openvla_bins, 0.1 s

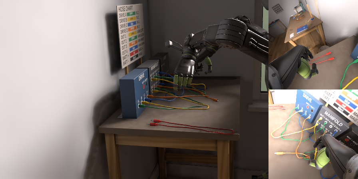R 361 -74 1716, 9 99 7, -100 9 2, 13, tips 17 27 107, 18 67 108, 7 43 74, -10 40 66, -21 39 59. L 178 4 1365, -15 93 33, 30 -27 91, 9, tips 18 -30 106, 18 -65 108, 7 -43 74, -10 -40 66, -22 -39 59. Base. Camera 504, -7 -96 -26

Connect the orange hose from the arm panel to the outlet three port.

131 134 116 126 108 124 34 128 128 128 128 128 128 128 128 128 128 128 128 128 128 128 128 128 128 128 128 128 25 128 128 128 128 128 128 128 128 128 128 128 128 128 128 128 128 128 128
